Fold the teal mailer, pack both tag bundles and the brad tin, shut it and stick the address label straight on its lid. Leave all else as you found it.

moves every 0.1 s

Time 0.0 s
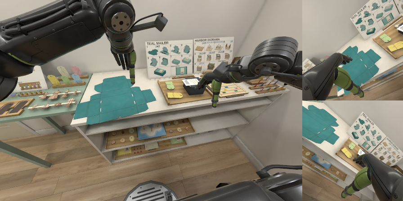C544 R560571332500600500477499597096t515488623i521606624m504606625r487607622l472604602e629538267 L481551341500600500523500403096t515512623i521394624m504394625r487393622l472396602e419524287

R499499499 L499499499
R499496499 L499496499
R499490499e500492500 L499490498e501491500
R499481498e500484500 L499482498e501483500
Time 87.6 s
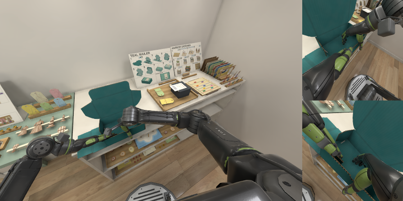C544 R465635326509599491435513575089t515495624i522599625m504599625r487600621l472599605e553595314 L447628291564568465478472407029t555396574i527355596m504350606r482358601l460378586e395614216

Li501500499m500501500r500501500
Li501500500m500497496r500497496
hold
L500501501i500502502
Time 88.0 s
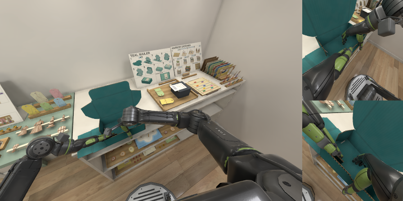C544 R465635326509599491435513575089t515495624i522599625m504599625r487600621l472599605e553595314 L447628291564568465478472407029t555396574i528355595m504350607r483358602l460378586e395614216

Li500501501
Rm501514500
Li500502502
Lr500501500
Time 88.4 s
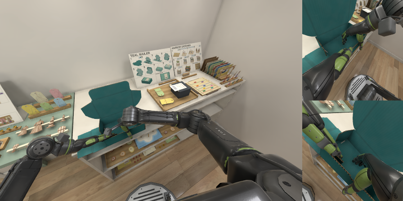C544 R465635326509599491435513575089t515495624i522599625m504599625r487600621l472599605e553595314 L447628291564568465478472407028t555396574i527356596m504350606r483358601l460378586e395614216

L498497501r500497496
L492488502i499502502
L485476503
L483463501
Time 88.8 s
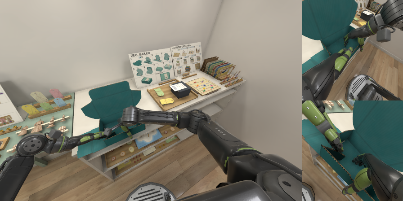C544 R465635326509599491435513575089t515495624i522599625m504599625r487600621l472599605e553595314 L442621292564568465479472407027t555396574i526358598m504350606r483358601l460378586e392611218

L485459497501501501500i500499500
L485474490506503504500i500499499m501501500e491489493
L485494483511504506500i500499499m500497496
L486510479514505507500
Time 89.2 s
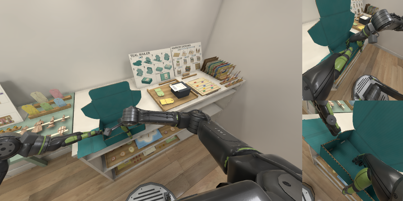C544 R465636326509599491435513575089t515495624i522599625m504599625r487600621l472599605e553595314 L436613286558576471476481405026t555396574i526359600m504351608r483358601l460378586e388607214

L487517479515506508500i500501500
L488520480514506508500m500496495
L488520480514506509500i500501500
Rm501514499 L488520479514506509500i501495494r500501500
